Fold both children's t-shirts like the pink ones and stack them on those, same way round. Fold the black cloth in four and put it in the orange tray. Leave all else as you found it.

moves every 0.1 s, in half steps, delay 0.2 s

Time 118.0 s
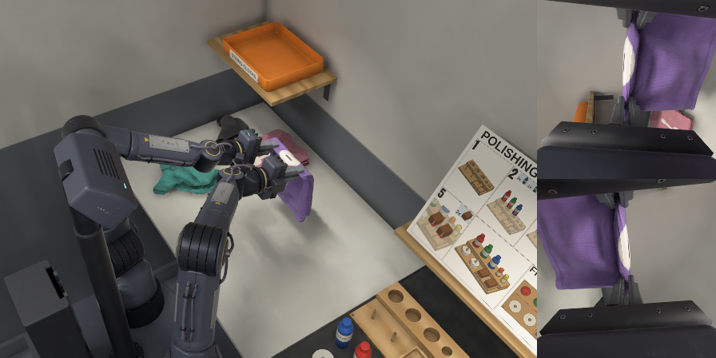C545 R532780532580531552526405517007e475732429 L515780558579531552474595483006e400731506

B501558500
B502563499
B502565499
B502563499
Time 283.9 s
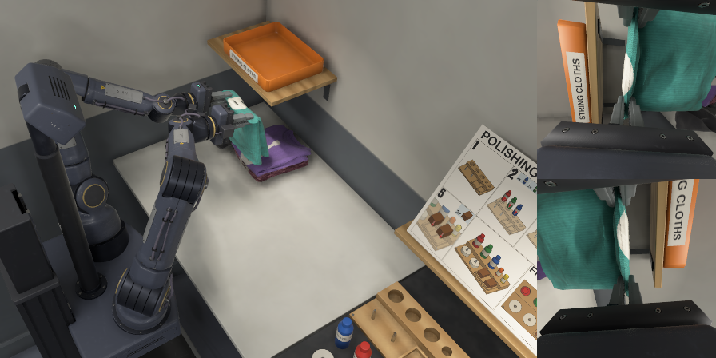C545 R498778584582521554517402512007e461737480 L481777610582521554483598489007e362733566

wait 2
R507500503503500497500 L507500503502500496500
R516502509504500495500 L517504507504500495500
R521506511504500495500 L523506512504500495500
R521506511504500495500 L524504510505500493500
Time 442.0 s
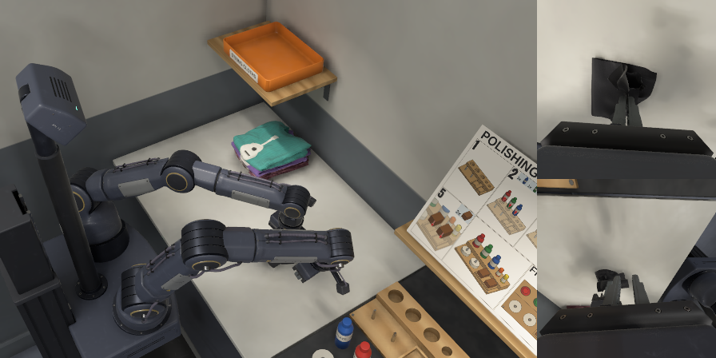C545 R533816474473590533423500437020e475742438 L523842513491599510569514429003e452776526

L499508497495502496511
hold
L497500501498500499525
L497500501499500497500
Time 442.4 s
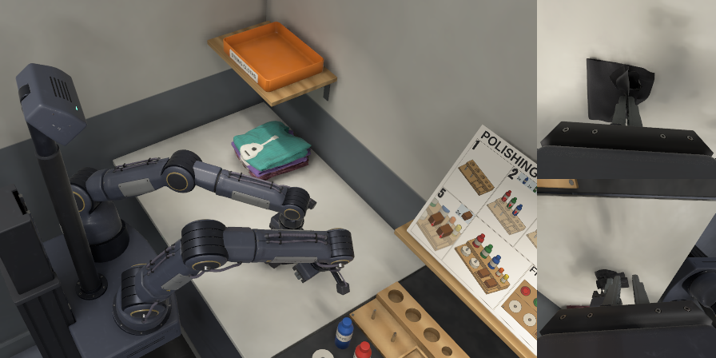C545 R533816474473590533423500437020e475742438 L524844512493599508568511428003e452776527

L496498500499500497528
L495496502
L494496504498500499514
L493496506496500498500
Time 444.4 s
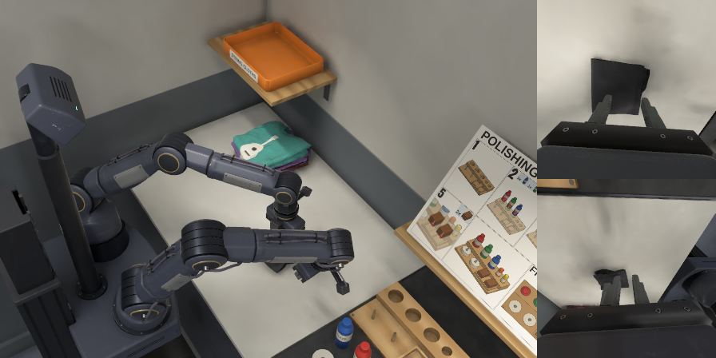C545 R533816474473590533423500437020e475742438 L523836513502600498568497427053e447766533

L472498529492502492500
L472498534492500492497
L469498537492502492500
L467498536492502492500
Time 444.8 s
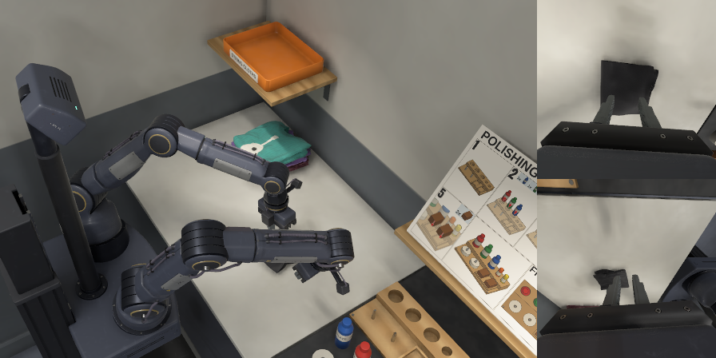C545 R533816474473590533423500437020e475742438 L518836519508599492567489426039e441757540

L476498525
L490498509498500499500
hold
hold
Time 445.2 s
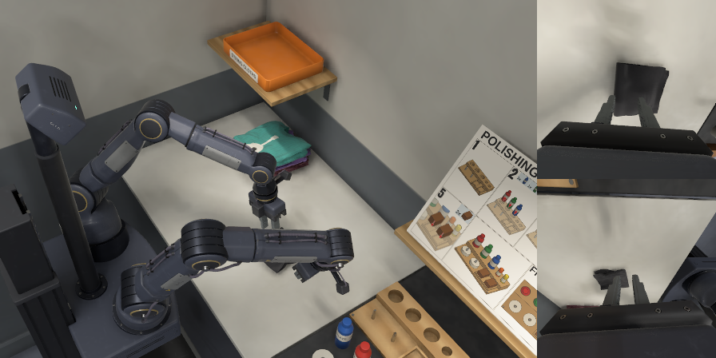C545 R533816474473590533423500437020e475742438 L513836525512599487565483426040e434751547

L497510503
L496520505500500500497
L495526507
L496524505
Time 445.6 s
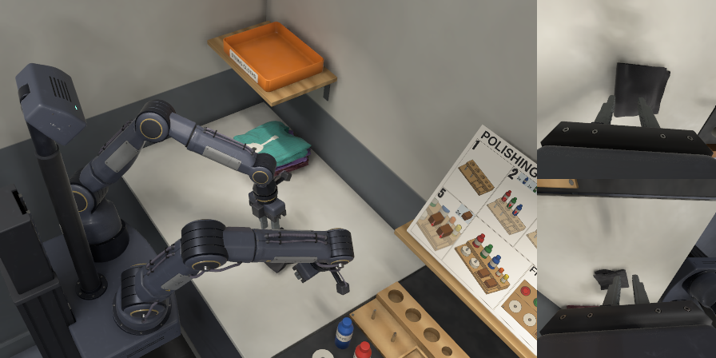C545 R533816474473590533423500437020e475742438 L513838525511599487565483426040e435751548

L494524504
L495522502
L497520503
L497518501
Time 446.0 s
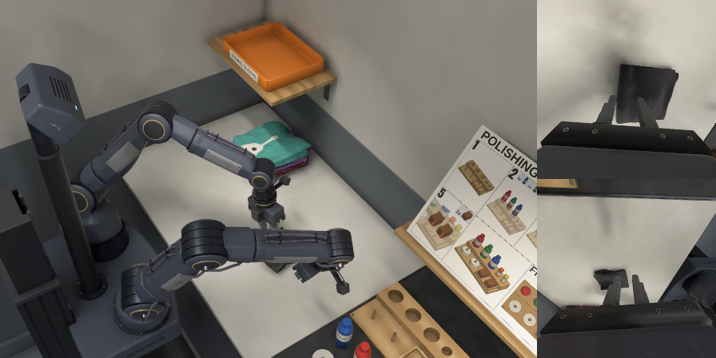C545 R533816474473590533423500437020e475742438 L513843526511599487565483426037e436752548

L499518502
L497518501
L497516501
L498512499
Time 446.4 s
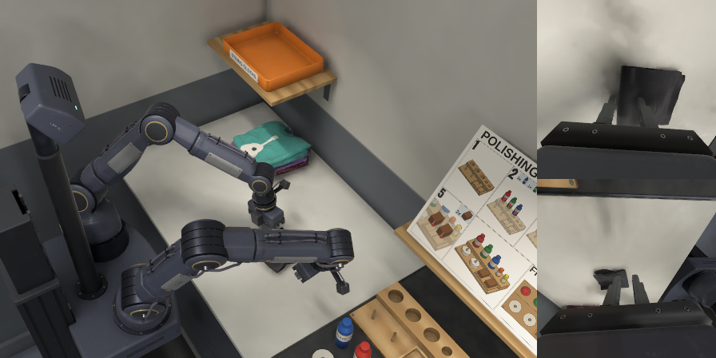C545 R533816474473590533423500437020e475742438 L513847526511599487565483426037e437753548

L498508499
L497502501
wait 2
L498502499498500499494
L501504498498500499489
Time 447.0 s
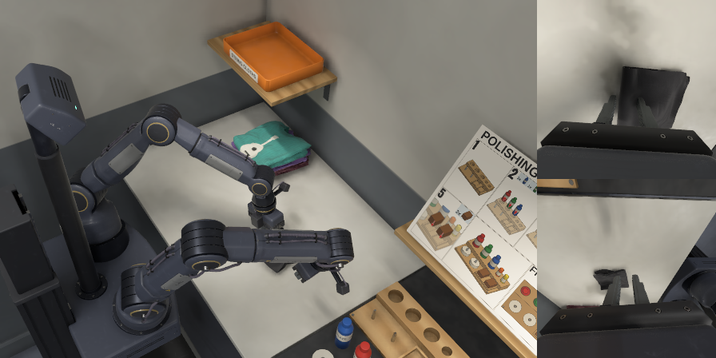C545 R533816474473590533423500437020e475742438 L513849526511599487565483426036e438754548

L502504496
L503504493500500500489
L503502493
L503502493499500497495
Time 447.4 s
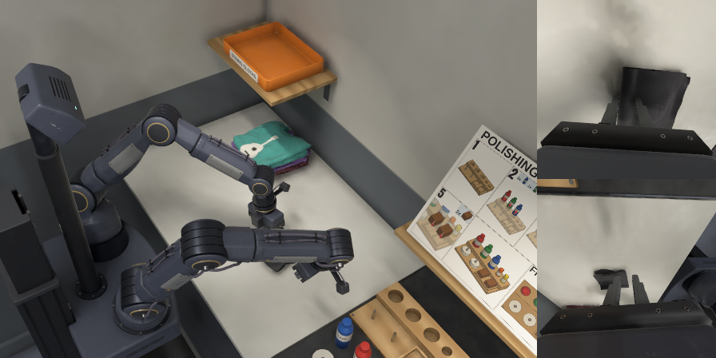C545 R533816474473590533423500437020e475742439 L513849526511599487566483426021e439755548

L502502494
L502502494498500499494
L503502493
L503502493498500499496
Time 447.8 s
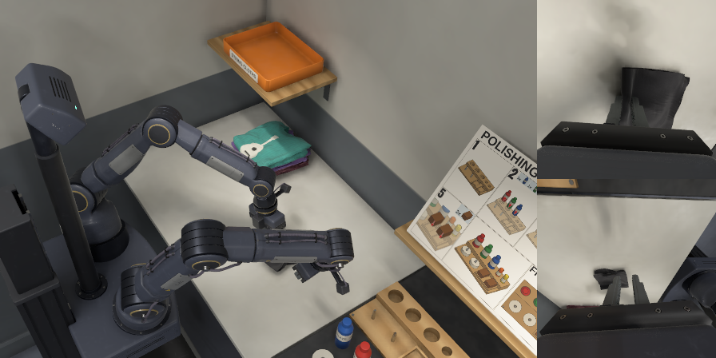C545 R533816474473590533423500437020e475742439 L514849525512599487566483427011e439755547

L503502493
L502502496500500500495
L502502496500500500495
L499504497
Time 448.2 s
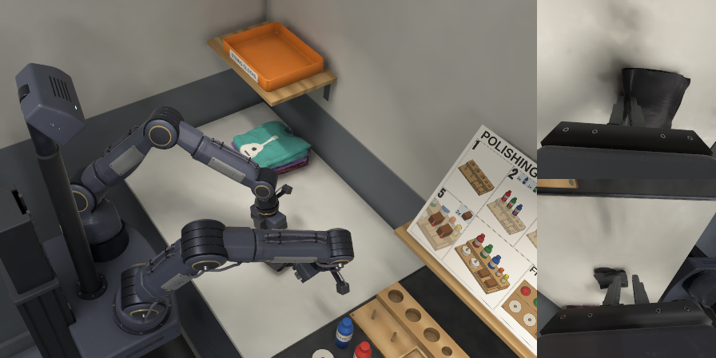C545 R533816474473590533423500437020e475742438 L515849524511598487566483427008e440756547

hold
hold
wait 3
R490498498499498493500 L502494494
R483498495497494488503 L507482490
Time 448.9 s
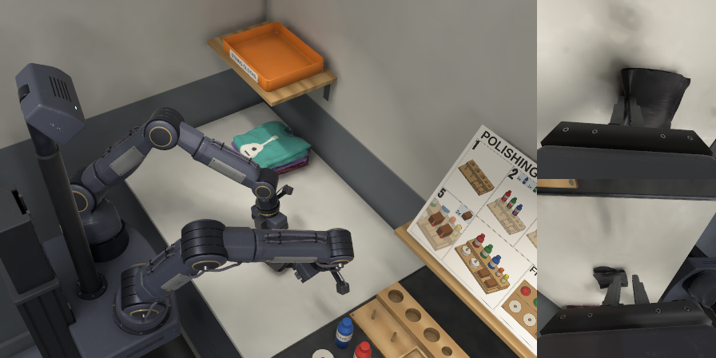C545 R533816474473590533423500437020e475742438 L515849523512598487566482427007e440756546

R479498493497494488500 L505474489
R478498495497494488505 L504470491
R480498496497494488500 L505466493
R481498494497494488500 L502464494501502498500
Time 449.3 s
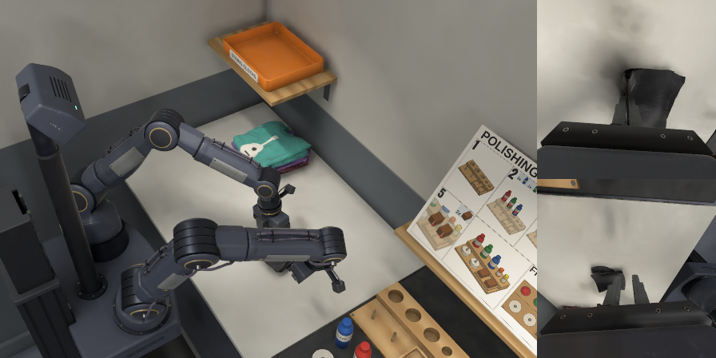C545 R531817473478592531425504434023e471739437 L516847522511599487566483427003e440756545

R481498494497496488500 L499462497506506502500
R479498493497496488503 L496462500510512507500
R479498493497494488500 L495460502512514507500
R481498494497494488500 L494458504512514507500
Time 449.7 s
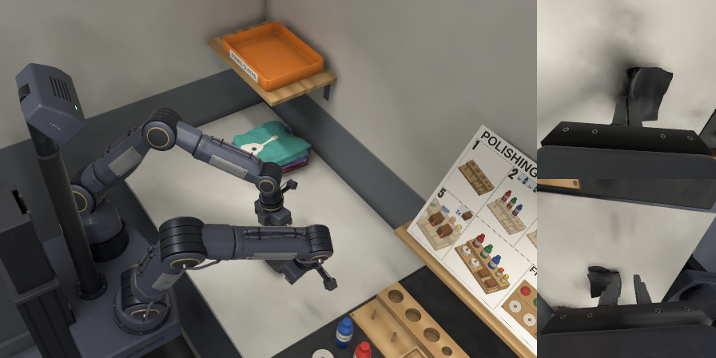C545 R527817472485595528428509431025e464737436 L517839520510599488564484425003e439755544

R481498494497494488500 L494454504512514507500
R479498493497494488503 L491454505512514507500
R479498493498494488500 L489452506512514507500
R481498494497494488500 L488450508512514507500
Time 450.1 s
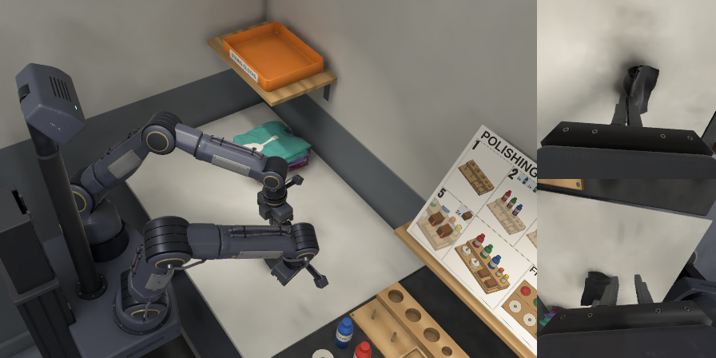C545 R523817470493597525432513428028e456735434 L517831521504600496557495418003e439755540

R481498494497496488500 L487448510512514507500
R480498496497496488503 L485446509512514507500
R481498494497494488500 L482444512512514507500
R483498495498494490500 L482448512510514507500
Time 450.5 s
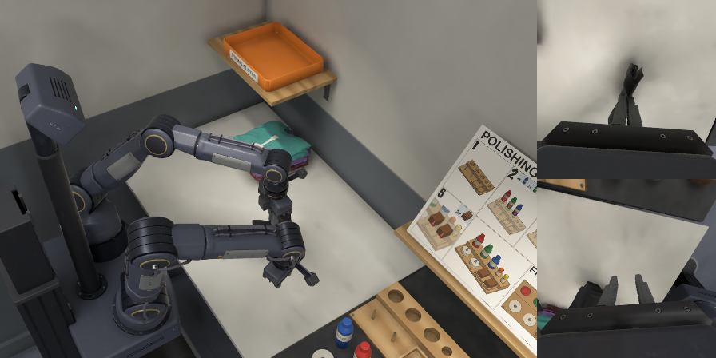C545 R520817469500597523436518425031e449733432 L515820522498600505548505412003e439755537

R486498496499496493500 L488466508507508505500
L494486504
hold
hold
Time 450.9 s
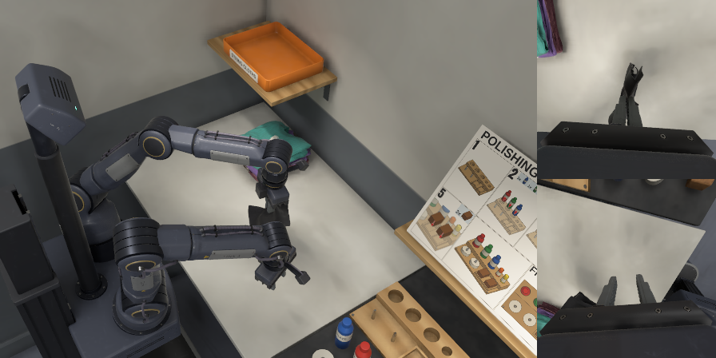C545 R516817468507597521440521423034e443732431 L512810524495599512540513409003e439755535

hold
hold
hold
hold
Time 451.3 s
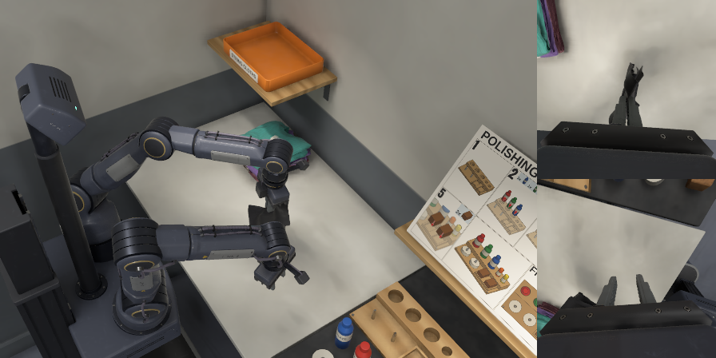C545 R516817468507597521441521422034e442732431 L512810524494599513540514409003e439755535

hold
hold
hold
hold
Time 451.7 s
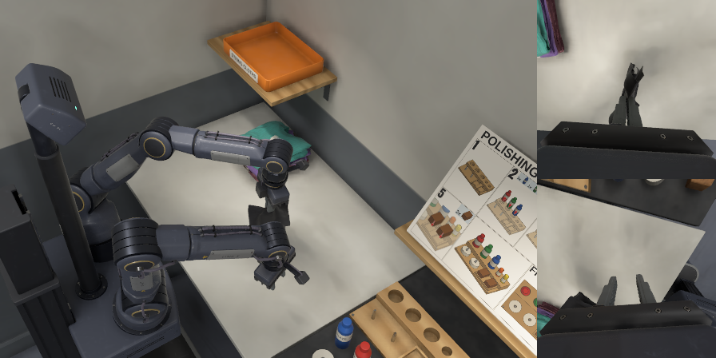C545 R516817468507597521440521423034e442732431 L512810524494599512540514409003e439755535

hold
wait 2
R497496501
R497490501e501492503 L497490501e500494504
R497480501e501482503 L497478501e500482504
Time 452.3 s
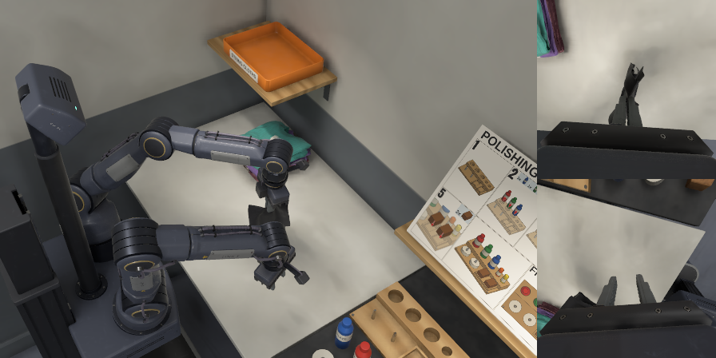C545 R516817468507597521440521423034e442732431 L512810524494599512540514409003e439755535

R498468499e502468501 L497466501e501468503
R497456501e502460501 L496458498e500460500
R497448501e500456500 L498450499e501458498
R497444501e498456499 L497444501e501458498
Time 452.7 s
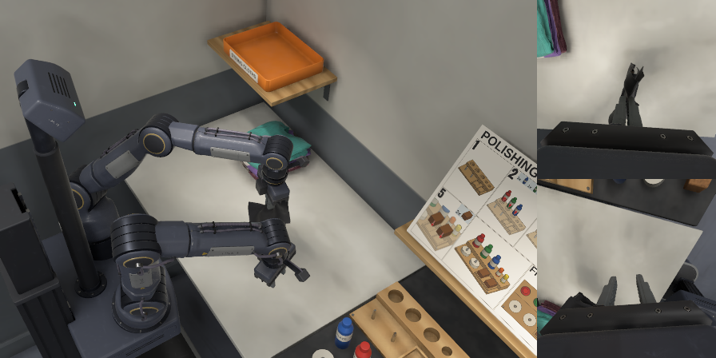C545 R516813468507597521440521423034e442729431 L512806524494599512540514409003e439752536

R497448501e500456500 L497448501e501458498
R498450499e502456501 L497452501e500456500
R497454501e502456501 L497454501e500458500
R497454501e502456501 L497454501e500456500
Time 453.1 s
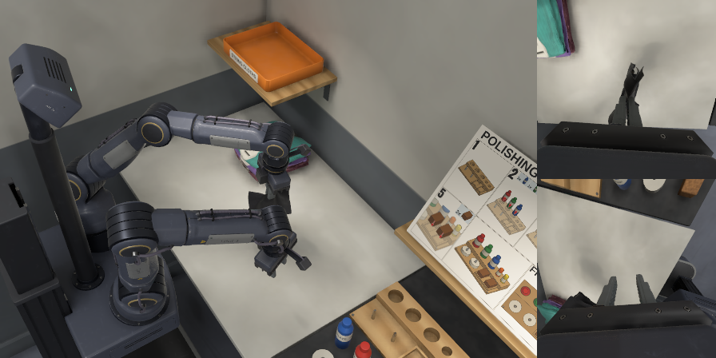C545 R516802468507597521440521423034e442719431 L512795524494599512540514409003e439742536

R496456500e502458501 L496456500e500458500
R497460501e504458502 L496458500e500458500
R497460501e504458500 L497458501e500458500
R497456501e503456499 L497454501e500458500
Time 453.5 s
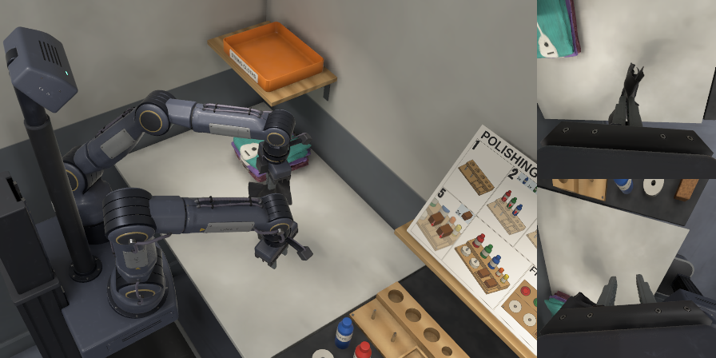C545 R516792468507597521440521423034e442710431 L512786524494599512540514409003e439733536

R497454501e502458501 L497456501e500458500
R498454499e502458501 L497456501e500458500
R497454501e502456501 L497456501e500458500
R497454501e502456501 L498454499e500456500
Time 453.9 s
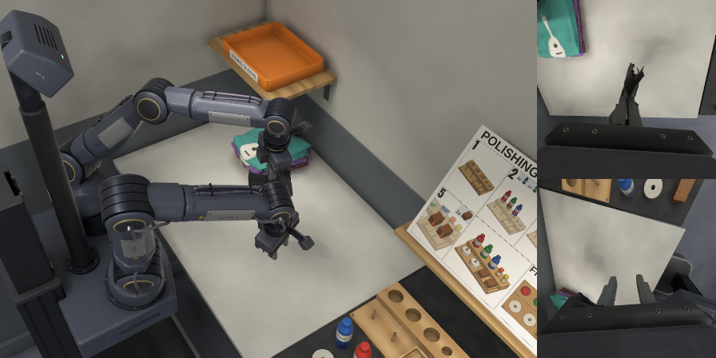C545 R516782468507597521440521423034e442698431 L512776524494599512540514409003e439721536

R496458500e502458501 L496456500e500458500
R496462500e504458502 L496462500e500458500
R497472501e506462501 L497472501e499462502
R497486501e506478501 L497486501e502480501
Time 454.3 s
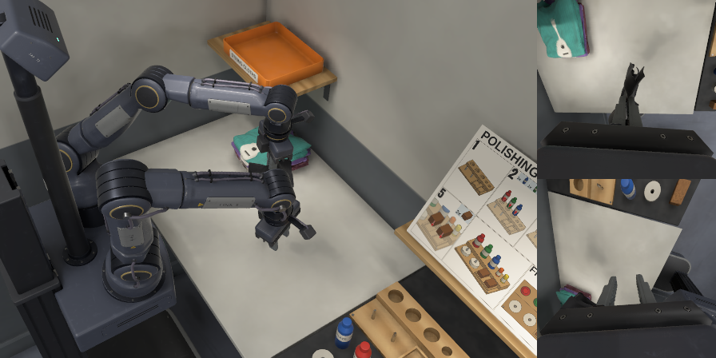C545 R516774468507597521440521422034e442691431 L512768524494599512540514409003e439714536

hold
hold
hold
hold
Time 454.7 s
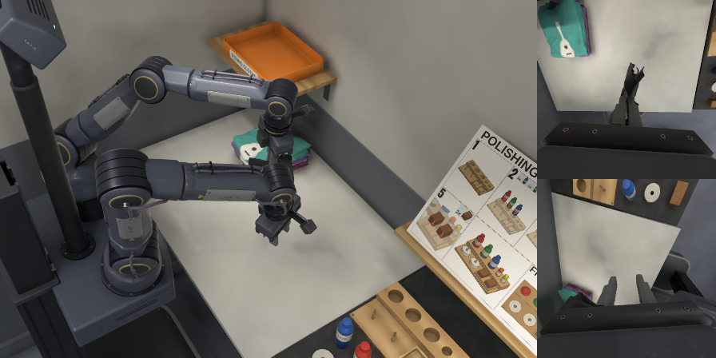C545 R517771468507597521440521422034e443686431 L512764524494599512540514409003e439709536

L495494502501502498500
L491484511502510496500
L486470522505518493500
L484462528506522492500
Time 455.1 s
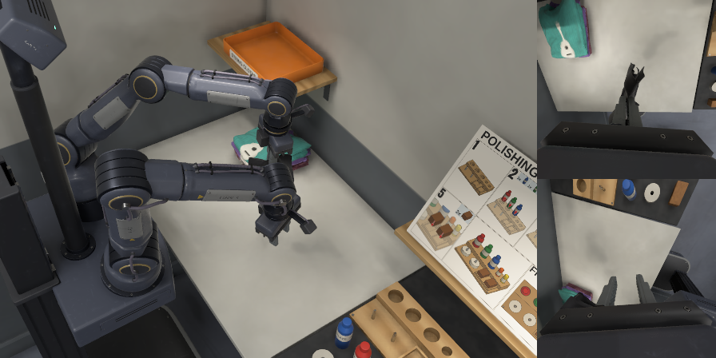C545 R517770468507597521440521423034e442686431 L512763525495599513539514409003e439709536

L481460529506524492500
L482462531505524493500
L483464534505522493500
L483464534505522493500
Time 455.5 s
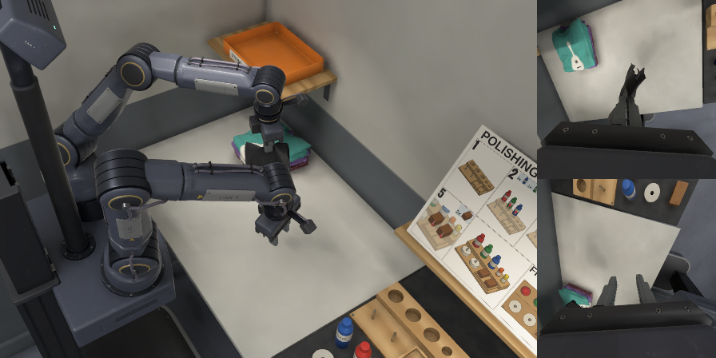C545 R516770468507597521440521423034e442686431 L509756530503599517524516404003e432702539

L480464535508522492500
L480466535506522492500
L481466538505522493500
L482464540505522493500
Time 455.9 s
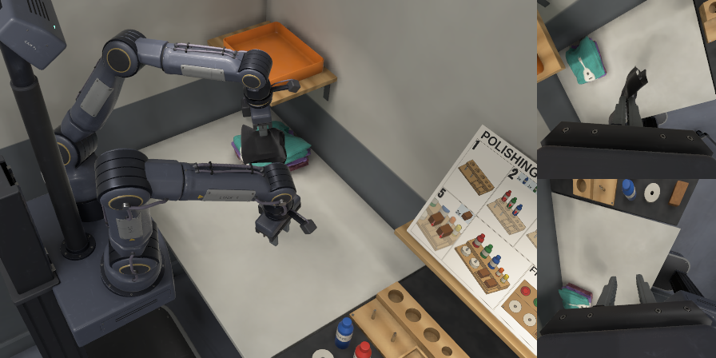C545 R516770468507597521440521423034e442686431 L506749538511597520509519402003e424696544

L482466540505522493500
L481466540506522492500
L480466541508522492500
L479466543509522493500
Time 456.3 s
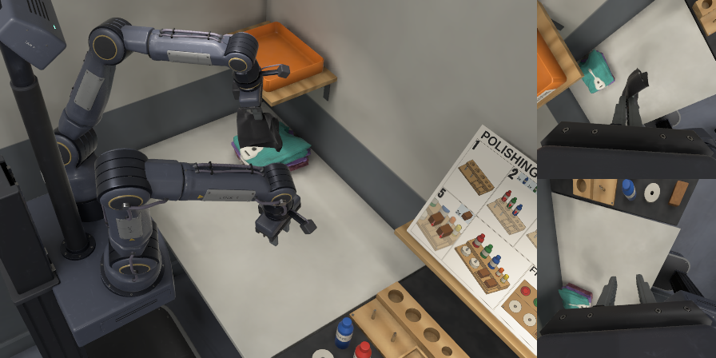C545 R516770468507597521440521423034e443686431 L503742546519596521494522403003e416692549

L478466545511520496500
L477464547513520495500
L478466551513520495500
L477466553513520495500
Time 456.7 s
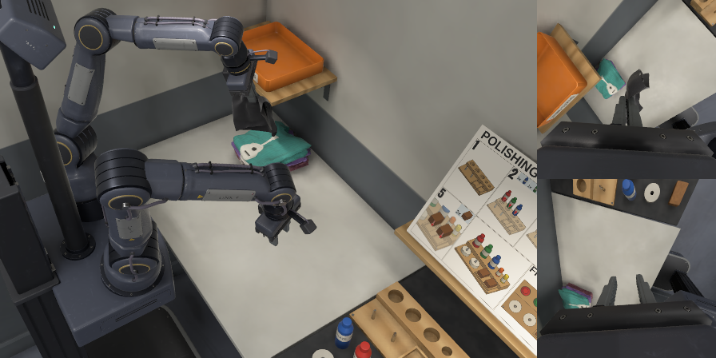C545 R516770468507597521440521423034e443686431 L499735555527593524480530407003e407688554

L476466555513520495500
L476466555513520495500
L477466558513520495500
L477468558513520495500
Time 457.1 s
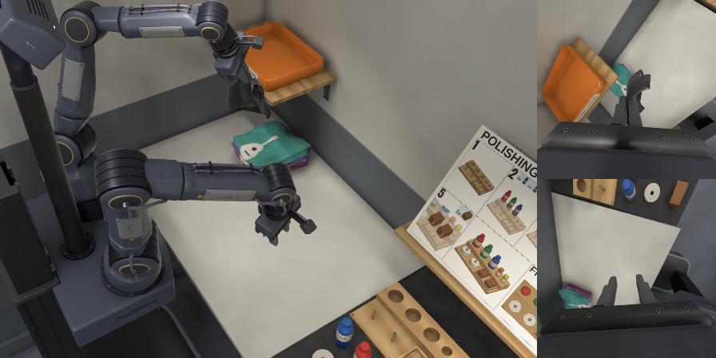C545 R516770468507597521440521423034e443686431 L494728566534590528468540414003e398686558

L480470557513518495500
L480470557513520495500
L483474554513520495500
L485478555515520496500
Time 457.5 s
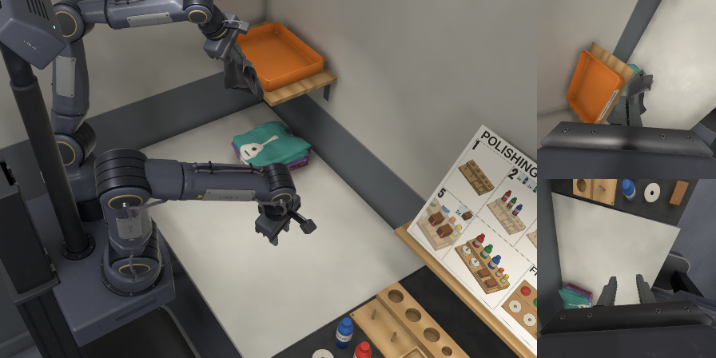C545 R516770468507597521440521423034e443686431 L491722579542585531458549424003e389686562

L488482552515518496500
L494484550512516497500
L496486550512512497500
L498486554512510497500
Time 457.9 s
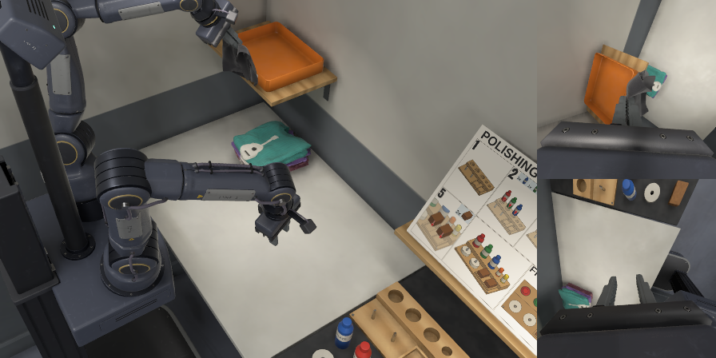C545 R516770468507597521440521422034e443686431 L488717590549581533449557436003e383686565

L501488553512510497500
L501492533
L499496513503502499500
hold
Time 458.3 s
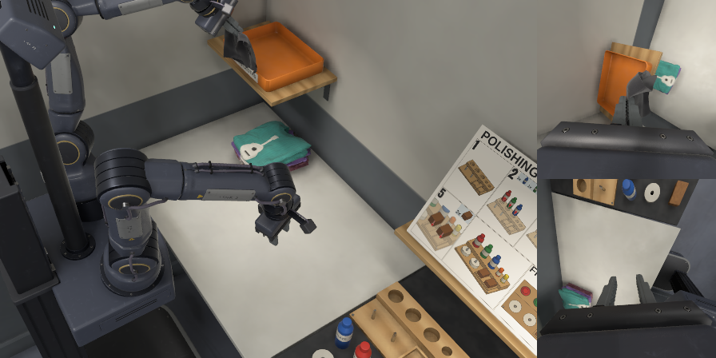C545 R516770468507597521440521422034e443686431 L489715601553577535445563445003e382686567

hold
hold
hold
hold
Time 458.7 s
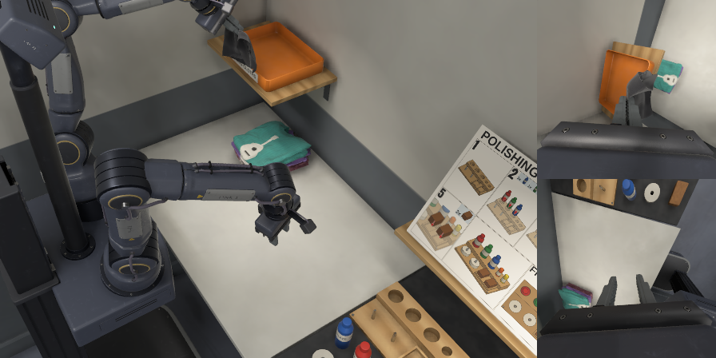C545 R516770468507597521440521423034e443686431 L489715601554577536445564445003e382686567

L503496523504504500500
L511492546512510498500
L515490557513512499500
L517492551512510497500
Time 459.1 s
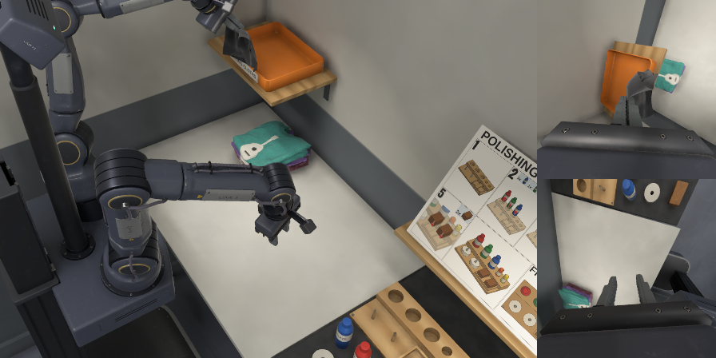C545 R516770468507597521440521423034e443686431 L490714605554576536444565448003e382686567

L520494544512510497500
L524494539512510497500
L528496532507506499500
L530498531
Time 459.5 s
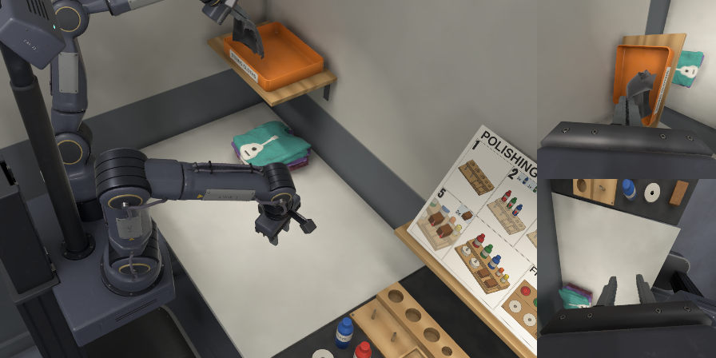C545 R516770468507597521440521423034e442686431 L495713616559571539441570460003e387688570

L531500529
L533502530
L534502528
L534502528
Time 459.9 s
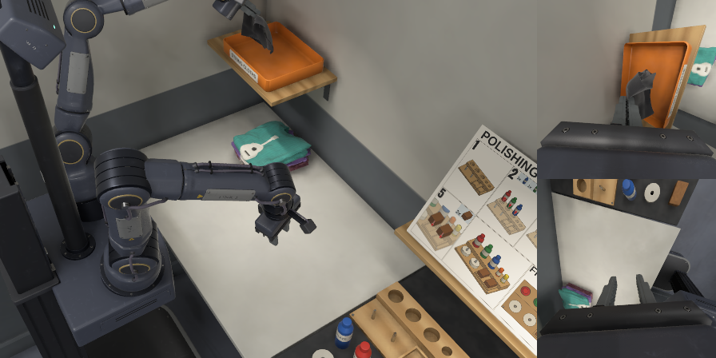C545 R516770468507597521440521423034e442686431 L501713622559571539441571461003e394690572

L534504528
L535506526
L538508528
L536508527
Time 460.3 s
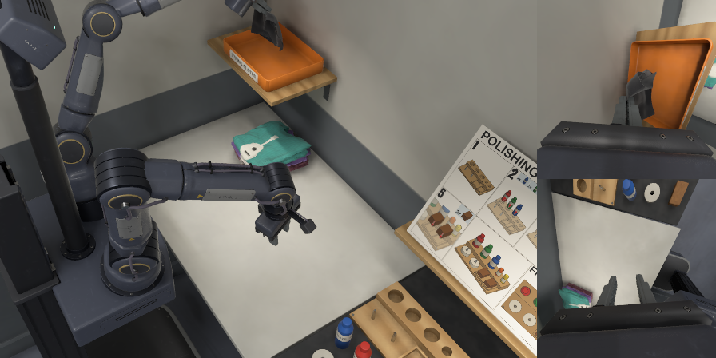C545 R516770468507597521440521423034e442686431 L509714628559571539441571461003e404694575

L521504516
hold
hold
hold
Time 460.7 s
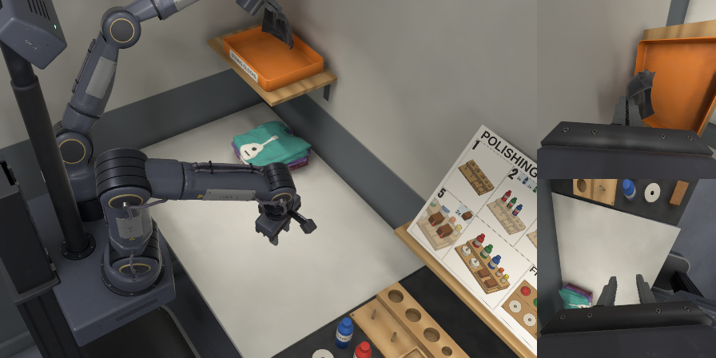C545 R517770468507597521440521422034e442686431 L516716632559571539441571461003e413700578

hold
hold
hold
hold
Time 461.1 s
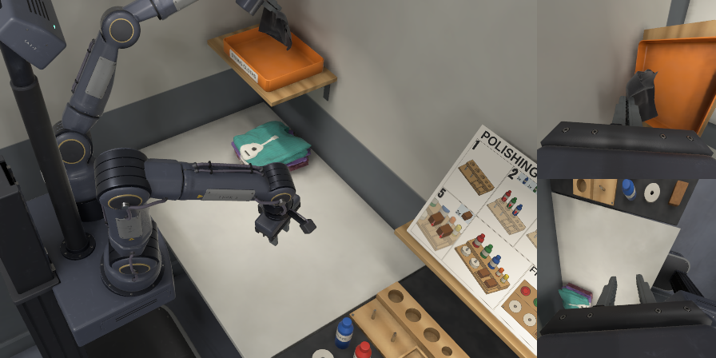C545 R516770468507597521440521423034e442686431 L516716632559571539441571461003e413700578

hold
hold
hold
hold
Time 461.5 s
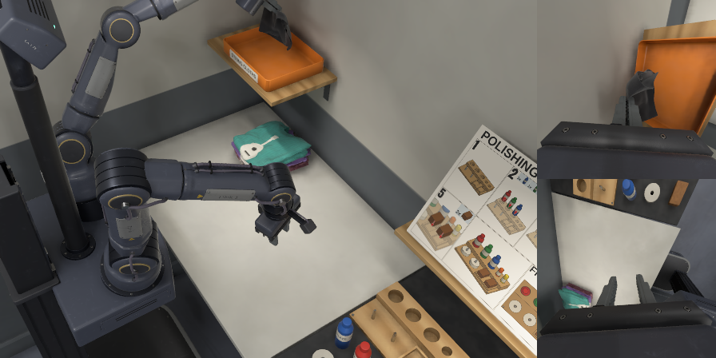C545 R516770468507597521440521422034e442686431 L516716632559571539441571461003e413700578

hold
hold
hold
hold
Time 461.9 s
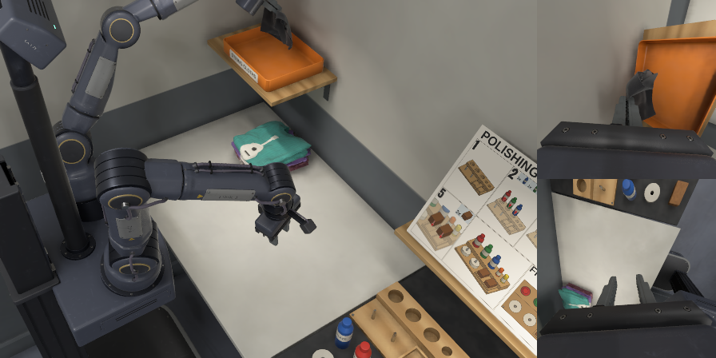C545 R516770468507597521440521422034e442686431 L516716632559571539441571461003e413700578

hold
hold
hold
hold
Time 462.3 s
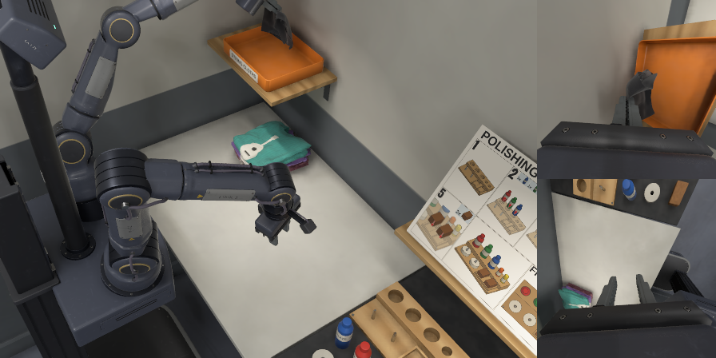C545 R516770468507597521440521422034e442686431 L516716632559571539441571461003e413700578

hold
hold
hold
hold
